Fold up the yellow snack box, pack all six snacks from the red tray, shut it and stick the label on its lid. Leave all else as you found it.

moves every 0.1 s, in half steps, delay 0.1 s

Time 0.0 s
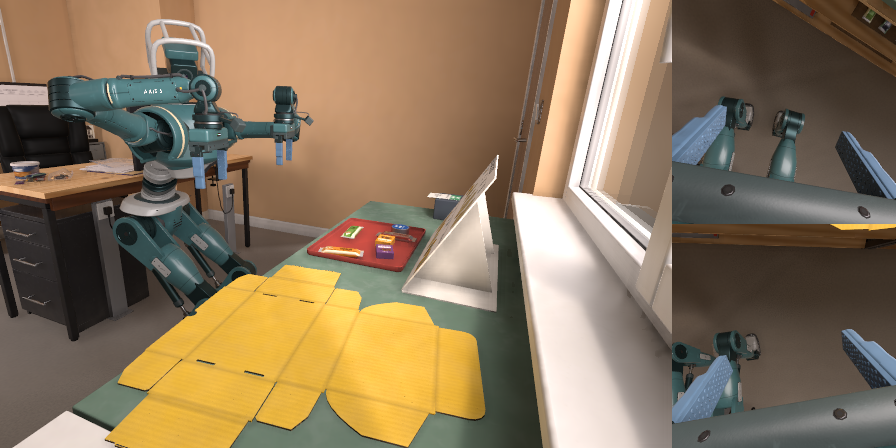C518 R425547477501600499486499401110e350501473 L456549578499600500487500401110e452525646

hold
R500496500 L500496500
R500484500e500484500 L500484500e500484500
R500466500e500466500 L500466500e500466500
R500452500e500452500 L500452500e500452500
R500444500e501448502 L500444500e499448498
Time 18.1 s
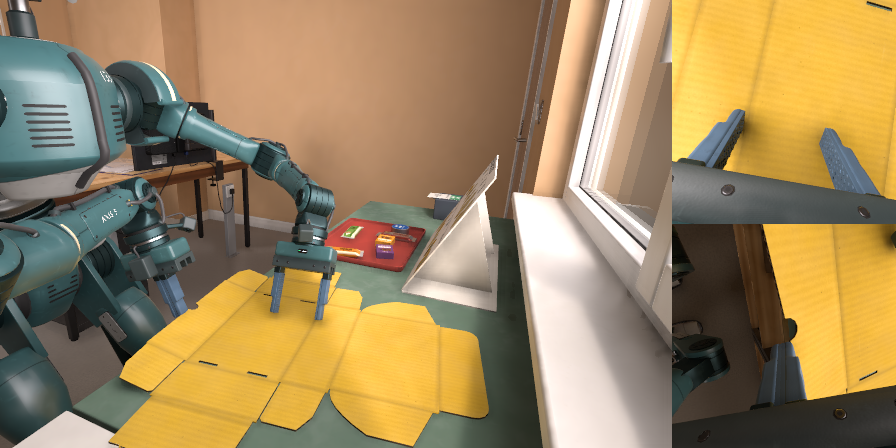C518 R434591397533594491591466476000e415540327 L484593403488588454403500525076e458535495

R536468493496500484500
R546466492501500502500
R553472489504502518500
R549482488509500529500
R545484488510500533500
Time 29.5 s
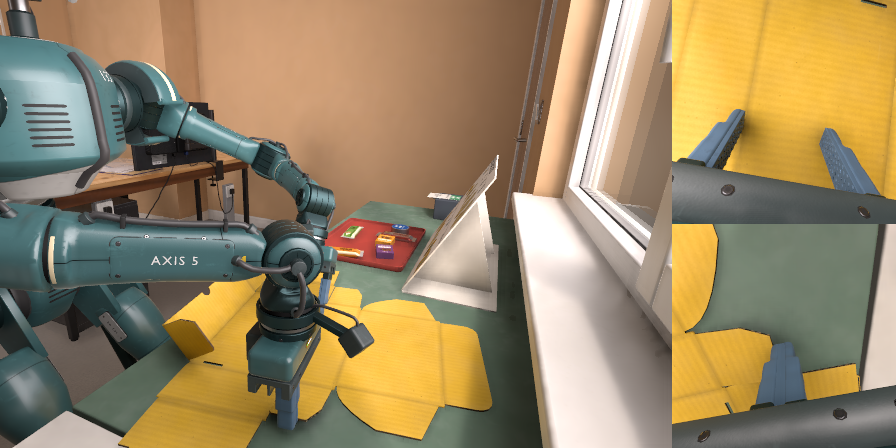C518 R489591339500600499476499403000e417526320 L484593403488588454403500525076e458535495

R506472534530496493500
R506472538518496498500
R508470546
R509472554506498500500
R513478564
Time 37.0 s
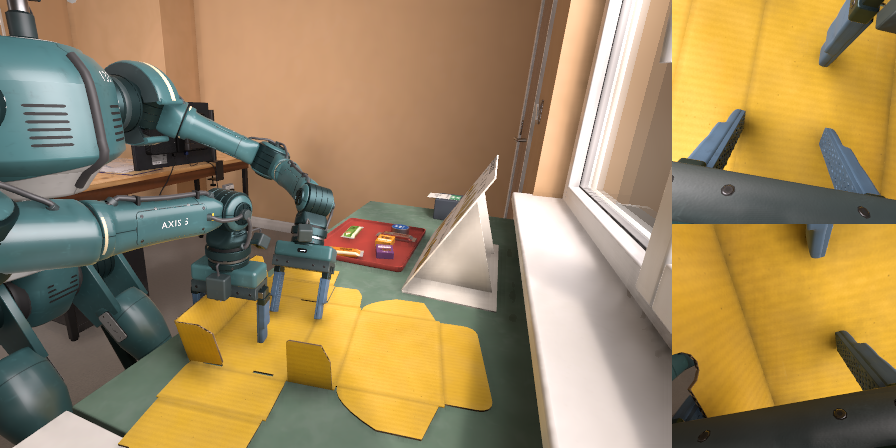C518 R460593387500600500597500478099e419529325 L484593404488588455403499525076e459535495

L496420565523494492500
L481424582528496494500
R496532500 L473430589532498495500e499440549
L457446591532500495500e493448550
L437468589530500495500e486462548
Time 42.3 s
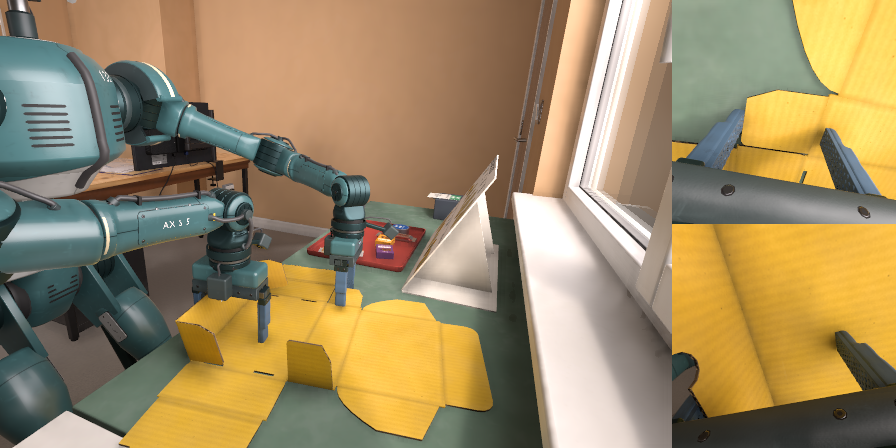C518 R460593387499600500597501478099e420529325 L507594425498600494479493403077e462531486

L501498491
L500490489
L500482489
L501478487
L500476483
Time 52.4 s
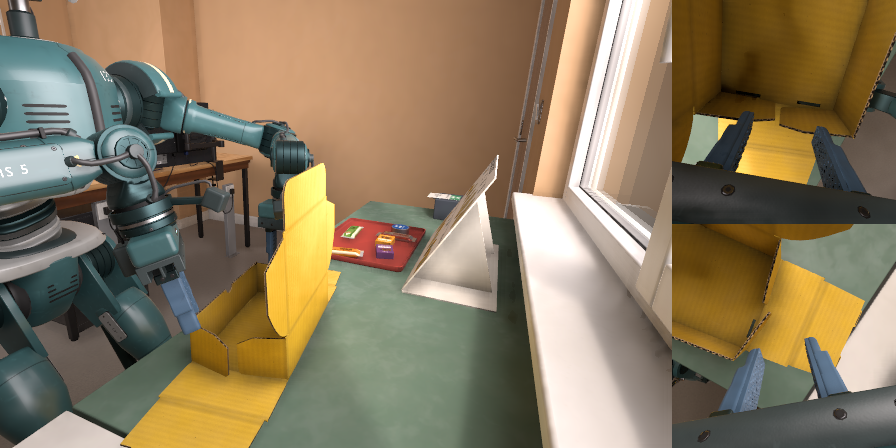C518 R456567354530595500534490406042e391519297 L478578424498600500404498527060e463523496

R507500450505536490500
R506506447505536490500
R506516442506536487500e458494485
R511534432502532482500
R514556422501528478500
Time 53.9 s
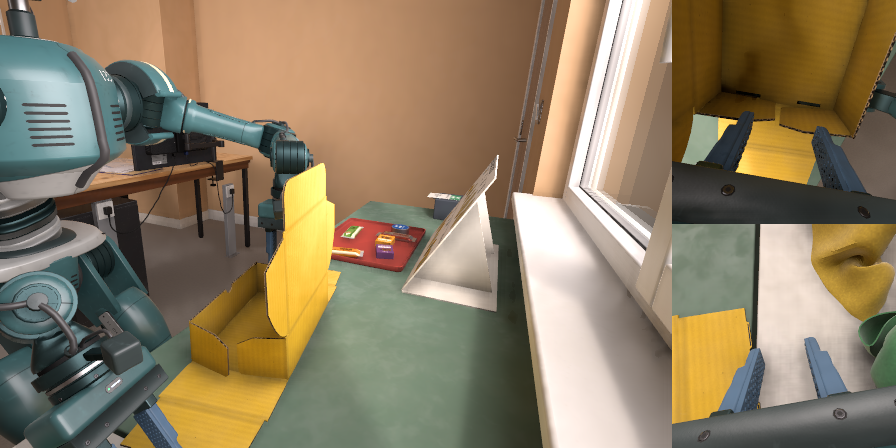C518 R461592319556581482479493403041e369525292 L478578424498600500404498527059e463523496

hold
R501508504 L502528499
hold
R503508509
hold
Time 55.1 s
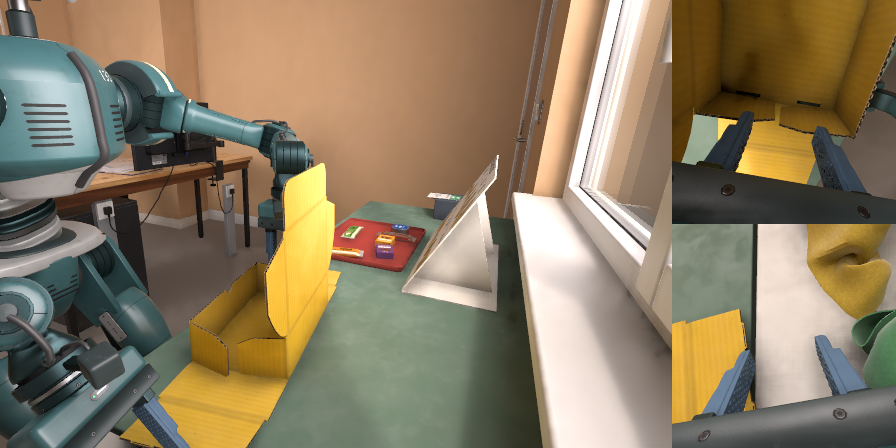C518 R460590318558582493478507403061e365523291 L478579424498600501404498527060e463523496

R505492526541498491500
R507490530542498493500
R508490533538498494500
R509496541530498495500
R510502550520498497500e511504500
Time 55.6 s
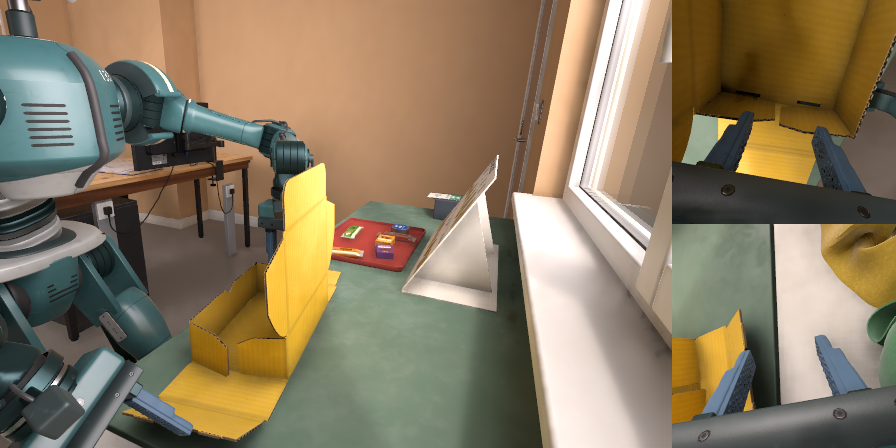C518 R461587321564575520479541411061e360519290 L478579424498600501404498527059e463523496

R510494552512496498500
R513472542508498497500
R511460543
R513456546500498500500
R512460551496498501500
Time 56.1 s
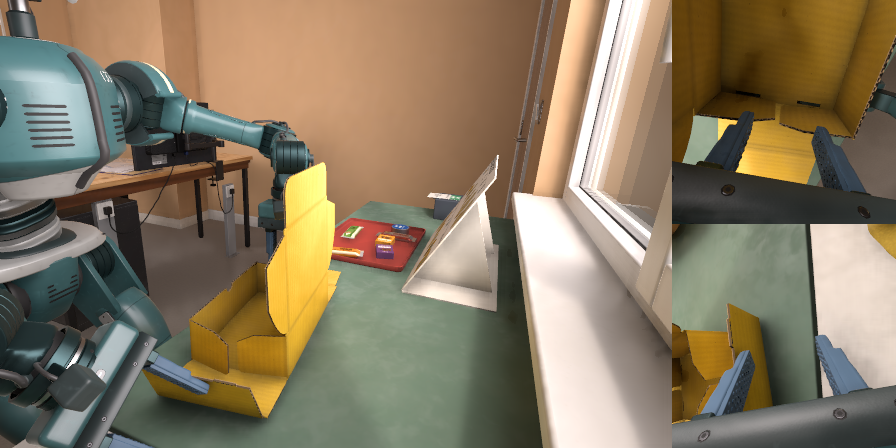C518 R463582331566570528481551416062e362520290 L478578424498600501404498527059e463523496

R514468555494500502500
R514476561492500503500
R515480563492500503500
R515486565492498503500
R517494562494498500500 L501528502
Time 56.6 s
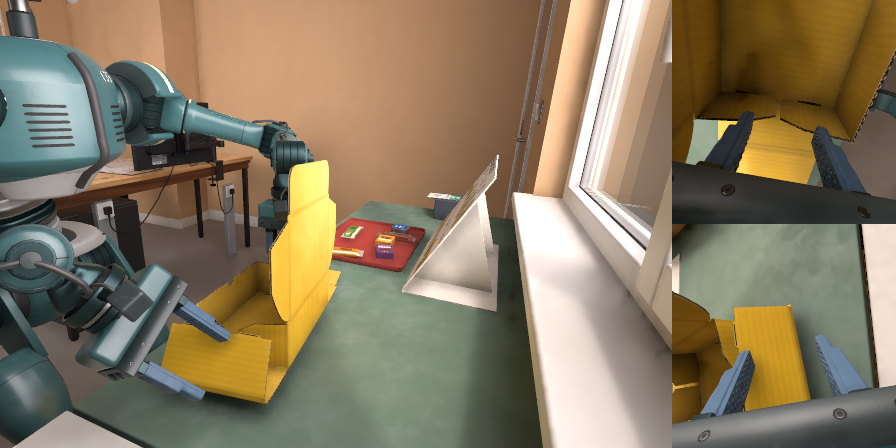C518 R466574345564573524480546413062e370523291 L478578424498600501404498527059e463523496

R517500562494500500500
R515506563494500502500
R513514559492500503500e555524527
R511522547489500504500
R509516529
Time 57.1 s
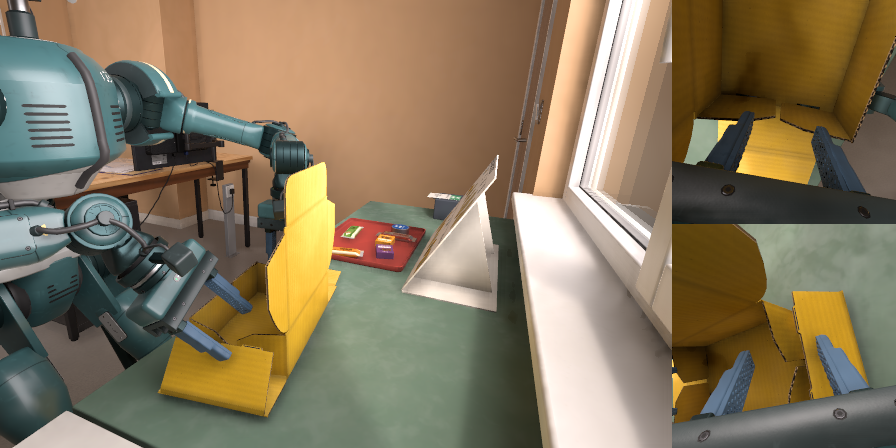C518 R470575361563575519480540410063e383530297 L478578423498600500404498527059e463523496

R504508511496500501500
hold
hold
R500498489500500500529
R498494477
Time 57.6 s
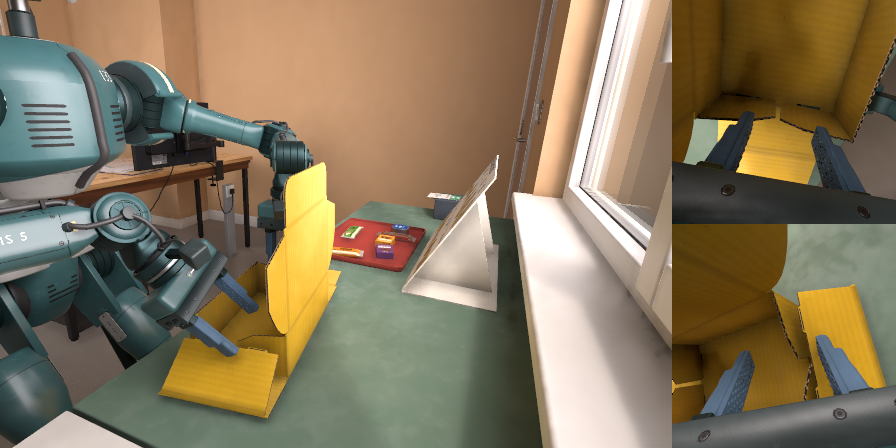C518 R470576364563576516480536409063e387532299 L478579423498600499404498527059e463523496

R496490465
R493486464
R494474460
R493464453496498501500
R495472451484498504500
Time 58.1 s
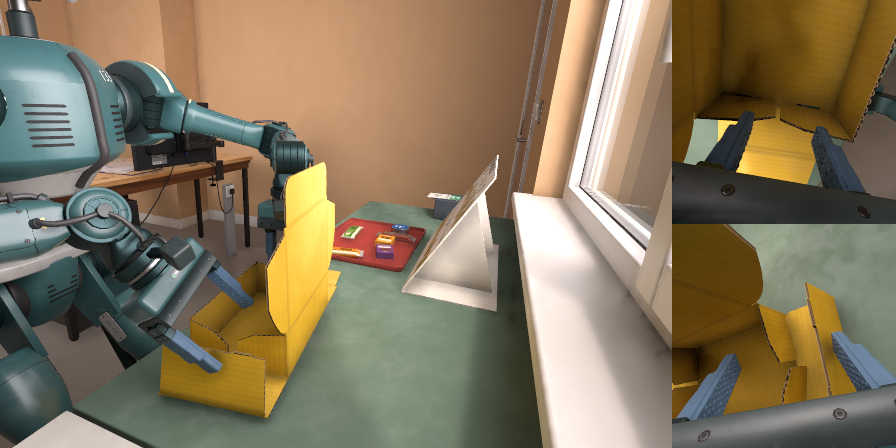C518 R468572356563576516480536409092e381527295 L478579423498600499404498527059e463523496

R497488450472500506500
R497500452465502509500
R498504454465500509500
R498504460467500508500
R499504468474500505500
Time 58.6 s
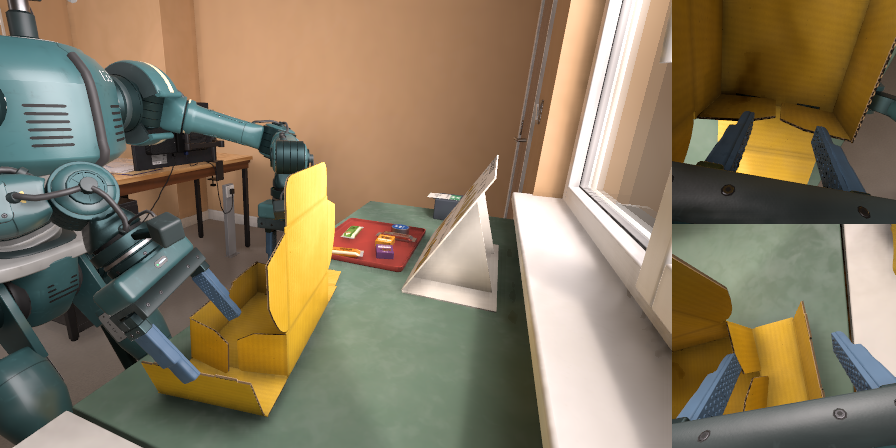C518 R467568344559581498479513403092e380523294 L478579423498600500404498527059e463523496

R502502482484500504500
hold
hold
hold
R506524517e515506507
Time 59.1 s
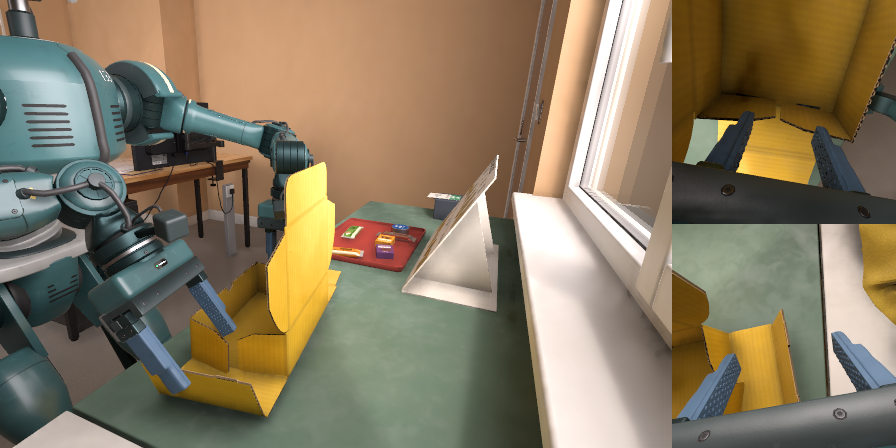C518 R466569339556582488479500402092e382522294 L478579423498600500404498527059e463523496

R509546529
R508556527
R505556513
R503554508
R501550504
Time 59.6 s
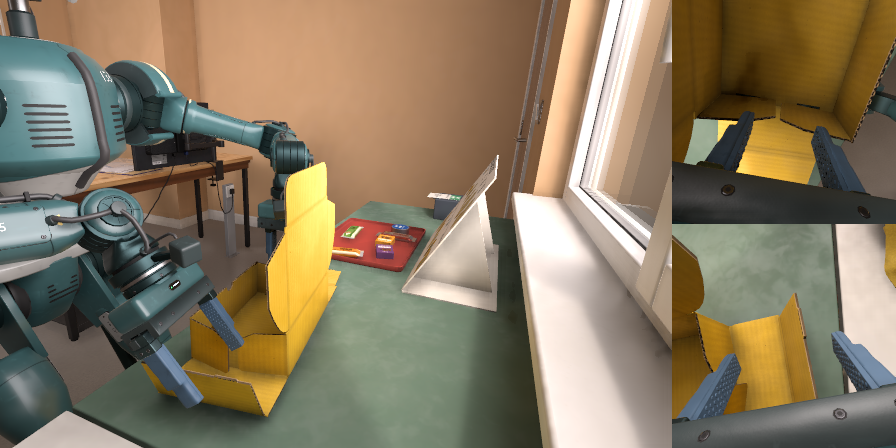C518 R468579344556582488479500402092e386527297 L478579423498600500404498527059e463523496

R503530503
hold
hold
R500502500
R500502500500500500460
R502502499500500500460
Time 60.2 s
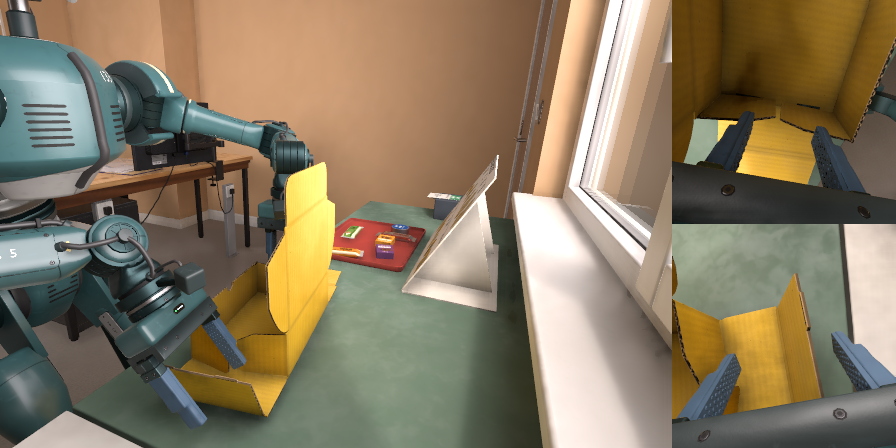C518 R468585344556582488479500402092e386530298 L478579423498600500404498527059e463523496

R503502501500500500460
R502502499501500502460
R503502501501500502460
R502500499500500500460
R503502501500500500460
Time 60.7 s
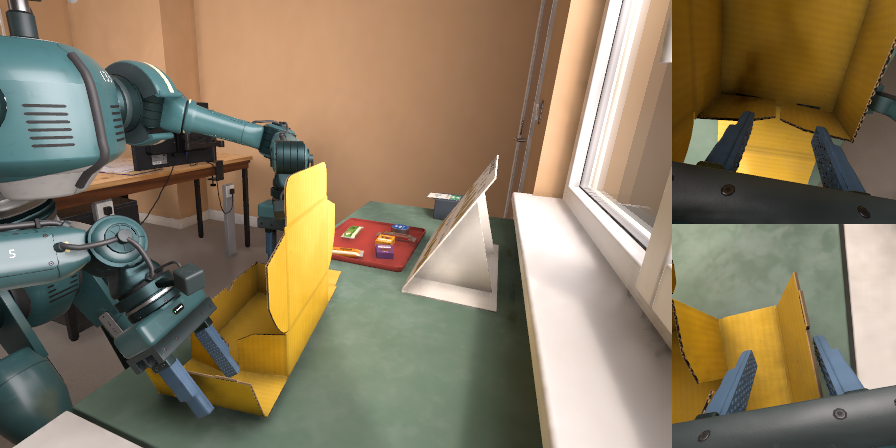C518 R468585344556582488479500402053e386530298 L478579423498600500404498527059e463523496

R502502499500500500460
R503502501500500500465
hold
hold
hold
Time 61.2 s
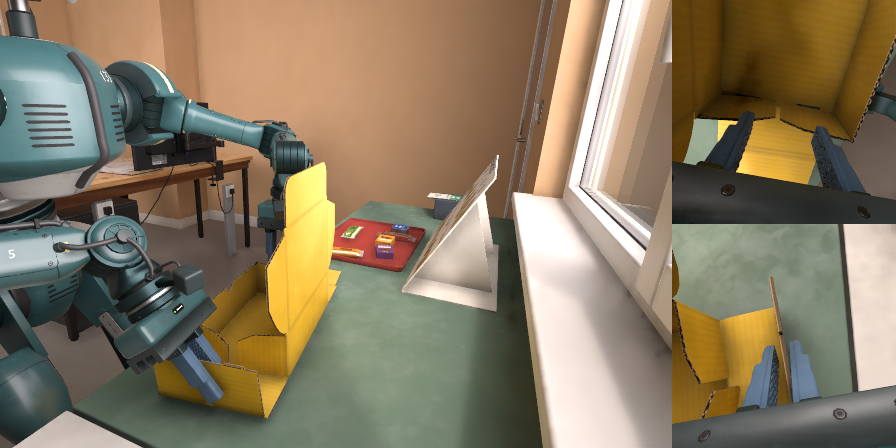C518 R468585344557582488479501402013e385530298 L478579423498600499404498527059e463523496

hold
hold
R503482501
R503462508
R506452515
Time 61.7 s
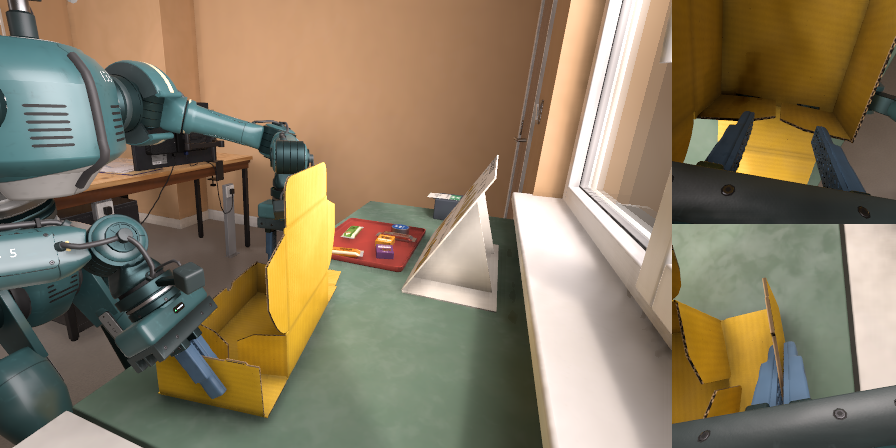C518 R468585345557582488478501402003e386530298 L478579423498600499404498527059e463523496

R506454523e523482504
R510456533
R511460543
R512468555
R514474567
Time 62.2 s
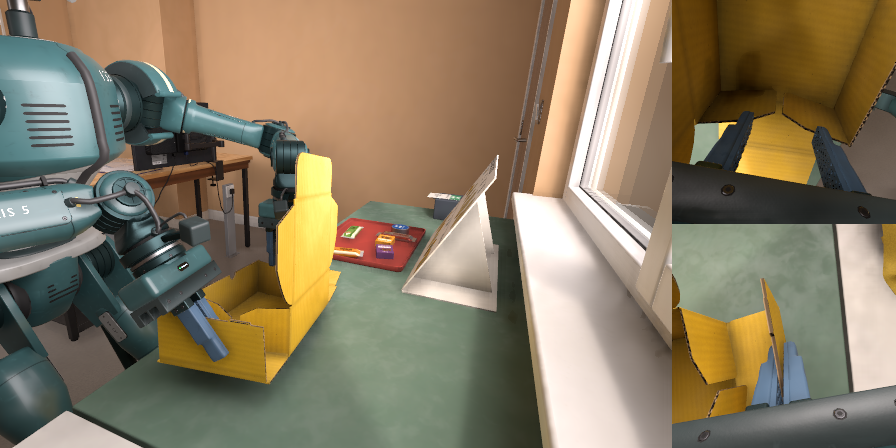C518 R469572347556582484477496403003e391526299 L479578424498600501404498527060e463523496

R514482572
R513488570 L499532492496498500506
R509496548510494498500
R502500518
R501502508
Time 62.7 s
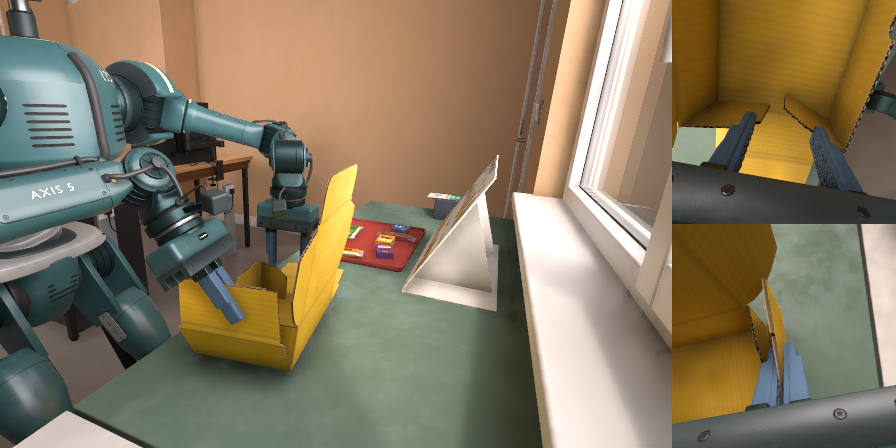C518 R471568358556582486477499403003e400527304 L478578423499600500404499527055e463523496

hold
hold
hold
R500502506502496499538
hold
hold
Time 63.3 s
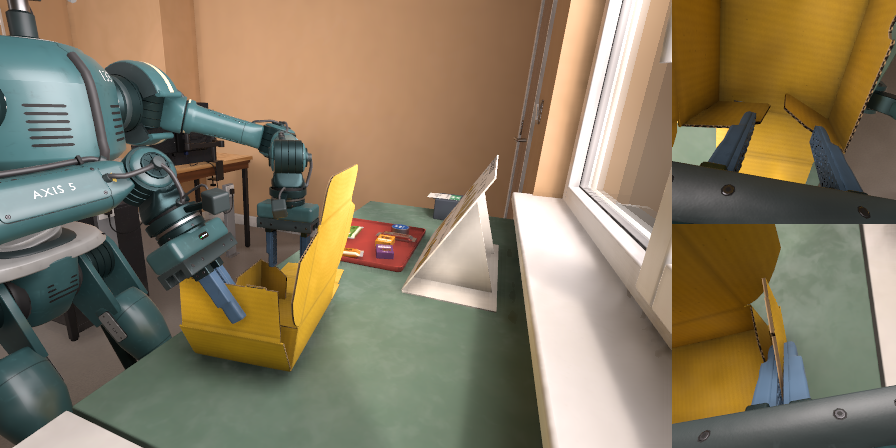C518 R471568359556582487477500403005e400527304 L478578423499600499404499527055e463523497

hold
R503502501501500502500
hold
R504502500
hold
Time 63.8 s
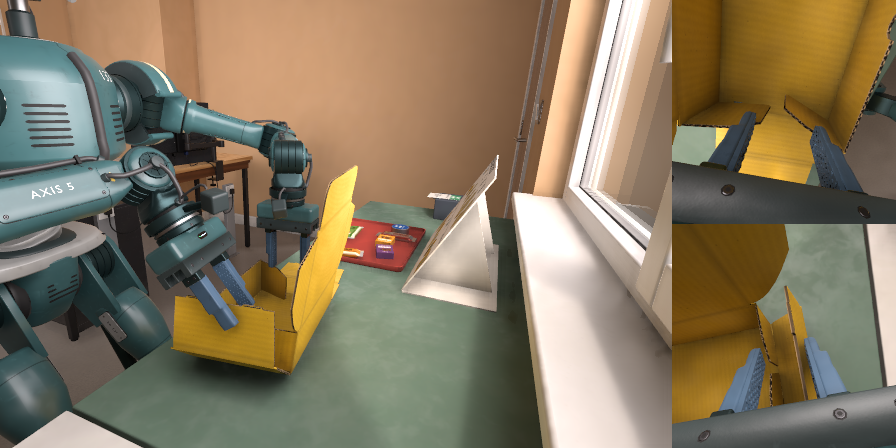C518 R471568360556582488478500402041e400527304 L478578423499600499404499526056e463523496

R502502495
R500504487
R499502481
R499498479501502502500
R503488484501502508500
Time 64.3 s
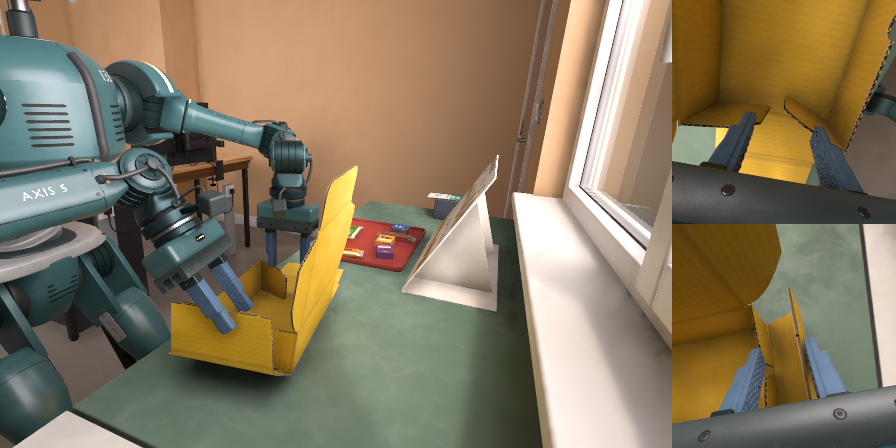C518 R470568357556582488478500402041e398527303 L478578423499600499403499526056e463523496

R507472491502500518500
R517474511505500526500e540472517
R528494535508500533500
R534520547508498538500
R536540544508498538500
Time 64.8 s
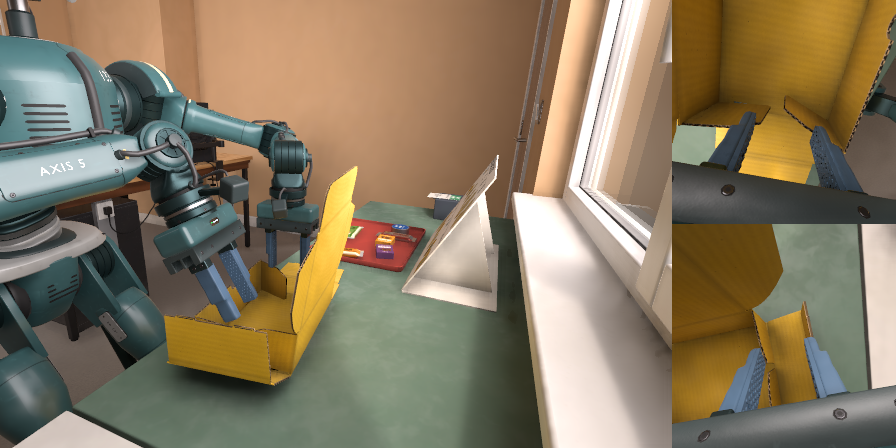C518 R473563358541591491477500403041e404522305 L478578423499600499403499526056e463523496

R528554530507500531500
R517560513506500521500
R510560503502500512500
R506556500500500506500
R504542500
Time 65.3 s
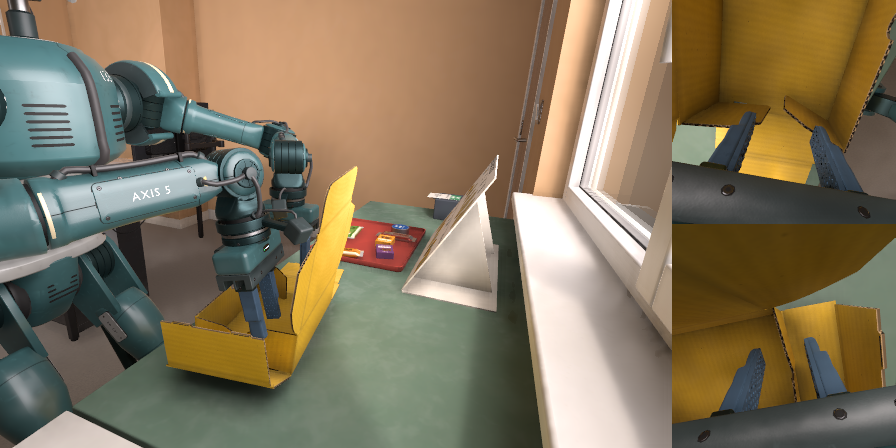C518 R479576364518598496478500402041e414526316 L478578423499600499403499526056e463523496

R502522499
hold
R504502500
R504502500
hold
R502502499501500502460
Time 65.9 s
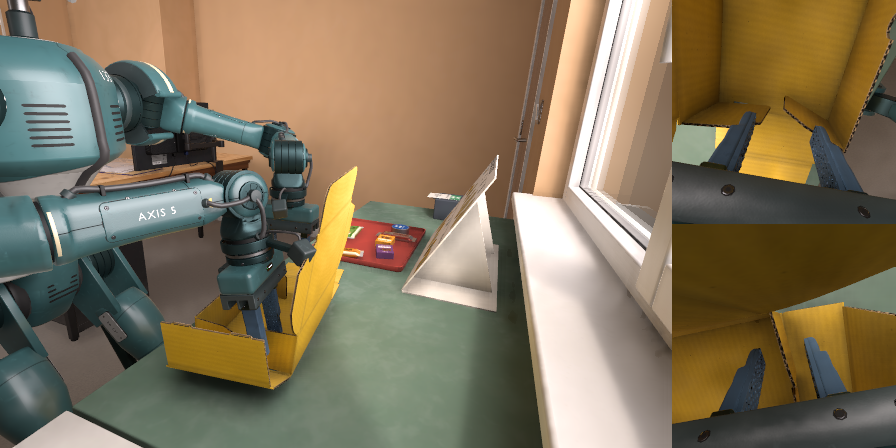C518 R479581364517598496478500402041e414529317 L478578423499600499403499526056e463523496

hold
hold
R503502501500500500500
hold
hold
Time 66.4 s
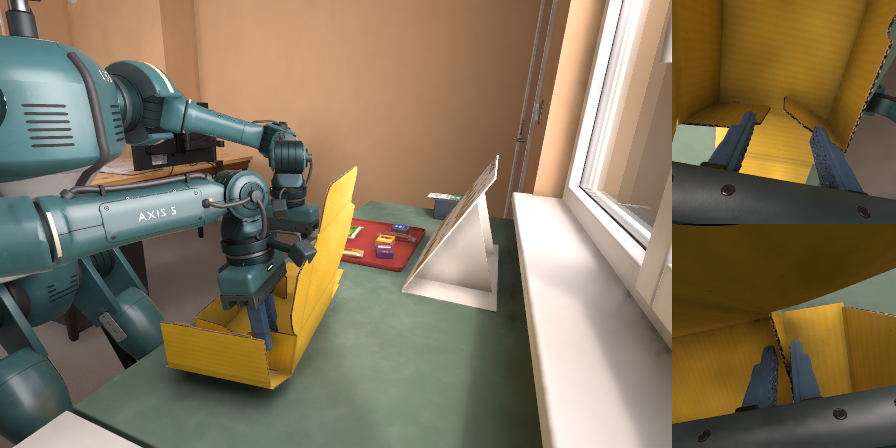C518 R479581364517598496478500402009e414529317 L478578423499600499403499526056e463523496

hold
hold
hold
hold
R500506500500502496500
R496510501498502490500 L503528508
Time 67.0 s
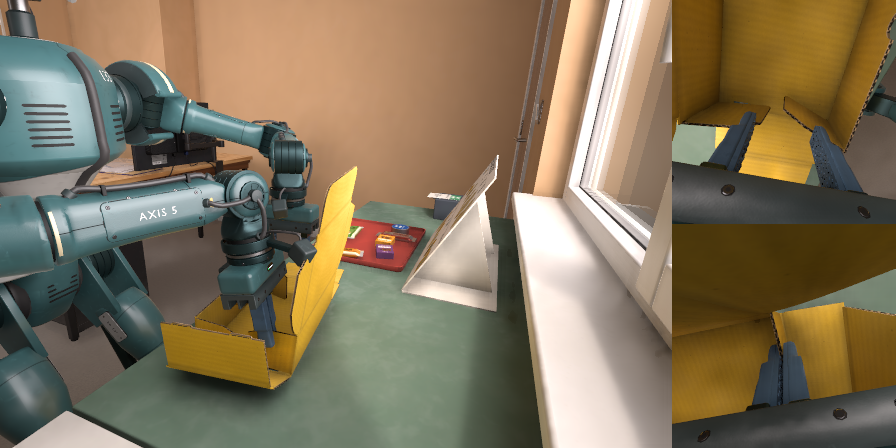C518 R479581364517598496478500402002e414529317 L478578423499600499403499526055e463523496

R494514502497500486500 L505524507502500493500
R494516500498500484500 L507520508499500481500
R494516500499500485500 L508516510497498474500
R494516500500500487500e484504487 L502514512494498472500
R496514501500502494500 L503516514495498476500
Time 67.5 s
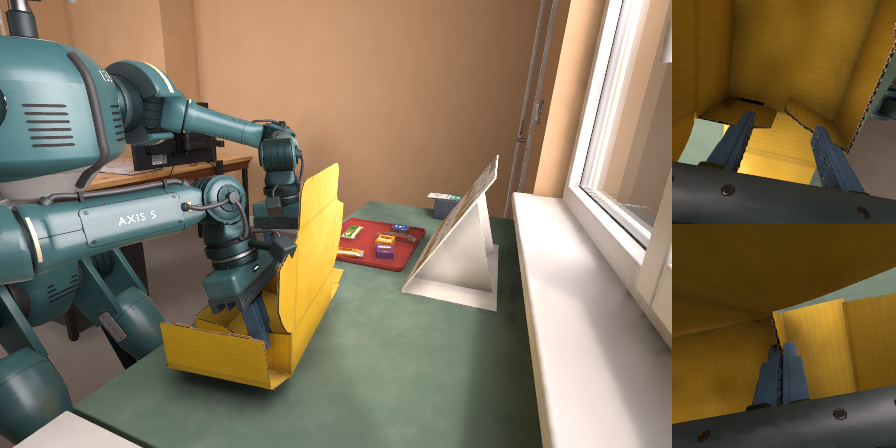C518 R478582365529595493478500402002e411530315 L479578423508600497404509525057e462523499

L505518513498498484500
R500512500 L506520515500498489500
L506520517502498493500
hold
hold
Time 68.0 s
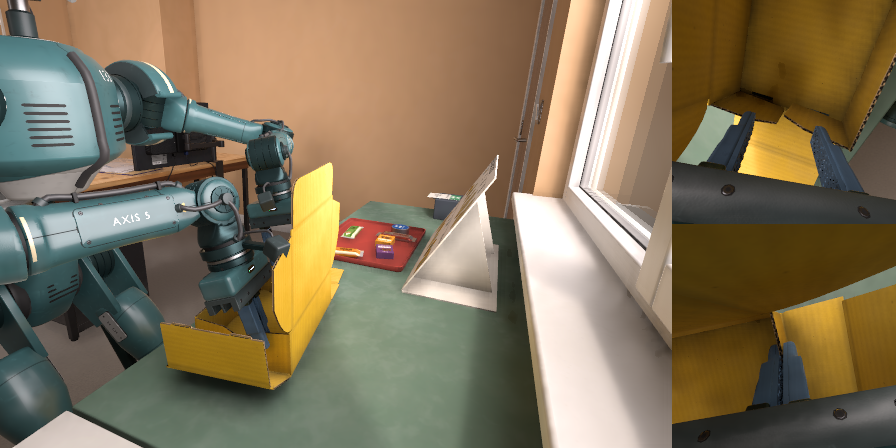C518 R477583365533594492477500403002e410530314 L479576425521598494405522522057e460523503

hold
L507522508504500499513
L510522509
L510522509503502501500
hold
L505524509506502504500
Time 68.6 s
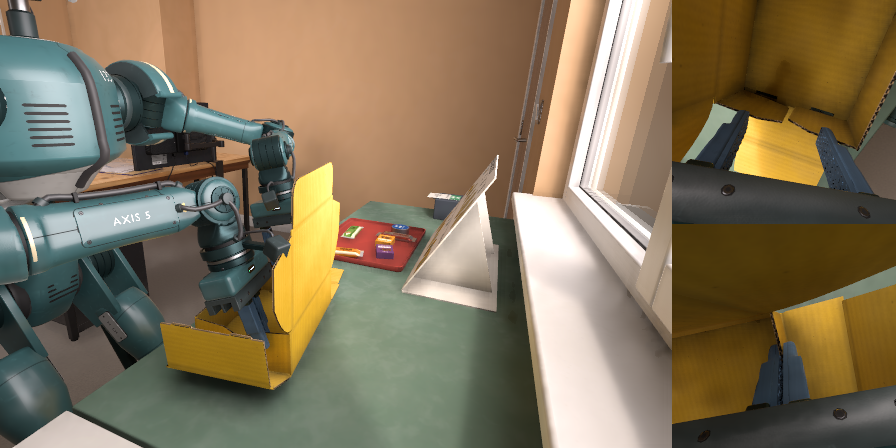C518 R477583365533594492477500403002e410530314 L481576426520598494405521521069e460523503

L505526509507502508500
L506528511507502514500
L506532511507500519500e503502490
L506532511508500516500
L506534511509502512500
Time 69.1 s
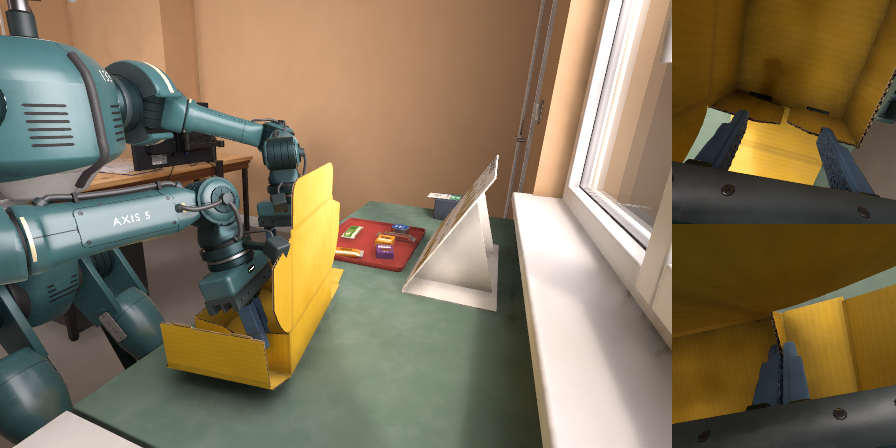C518 R477583365533594492477500403002e410530314 L481577426508600496403509522069e461522501

L504534511507502508500
L504536511507502506500
L504536511
hold
hold
